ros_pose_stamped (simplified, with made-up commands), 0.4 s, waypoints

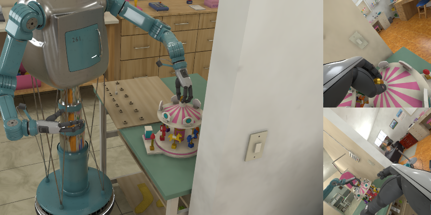R 347 -286 242, 6 100 6, 100 -5 -2, 96, tips 15 -12 123, 21 106 124, 4 106 125. L 589 153 248, 0 0 -100, -94 33 0, 19, tips 18 -28 124, 21 -59 125, 4 -65 126. Base. Camera 1417 -1162 1084, -50 71 -50, 79 61 7
right_pose: {position: {x: 0.3470, y: -0.2864, z: 0.2422}, orientation: {x: -0.503, y: -0.466, z: -0.524, w: 0.505}}
right_gripper: {position: 0.0960}
right_thumb: {thumb_x: 0.0153, thumb_y: -0.0124, thumb_z: 0.1230}
right_index: {index_x: 0.0209, index_y: 0.1056, index_z: 0.1242}
right_middle: {middle_x: 0.0042, middle_y: 0.1063, middle_z: 0.1255}
left_pose: {position: {x: 0.5890, y: 0.1535, z: 0.2481}, orientation: {x: -0.577, y: 0.817, z: 0.000, w: 0.001}}
left_gripper: {position: 0.0187}
left_thumb: {thumb_x: 0.0180, thumb_y: -0.0284, thumb_z: 0.1238}
left_index: {index_x: 0.0214, index_y: -0.0593, index_z: 0.1248}
left_middle: {middle_x: 0.0042, middle_y: -0.0649, middle_z: 0.1256}
base: {forward: 0.0000, left: 0.0000, turn_left: 0.000}

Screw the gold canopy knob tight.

right_pose: {position: {x: 0.3475, y: -0.2856, z: 0.2423}, orientation: {x: -0.503, y: -0.467, z: -0.524, w: 0.505}}
right_thumb: {thumb_x: 0.0148, thumb_y: -0.0120, thumb_z: 0.1226}
right_index: {index_x: 0.0216, index_y: 0.1061, index_z: 0.1243}
right_middle: {middle_x: 0.0042, middle_y: 0.1059, middle_z: 0.1254}
left_pose: {position: {x: 0.5926, y: 0.1614, z: 0.2493}, orientation: {x: -0.748, y: 0.663, z: 0.001, w: -0.001}}
left_gripper: {position: 0.0257}
left_thumb: {thumb_x: 0.0170, thumb_y: -0.0246, thumb_z: 0.1230}
left_index: {index_x: 0.0216, index_y: -0.0642, index_z: 0.1243}
left_middle: {middle_x: 0.0041, middle_y: -0.0696, middle_z: 0.1255}
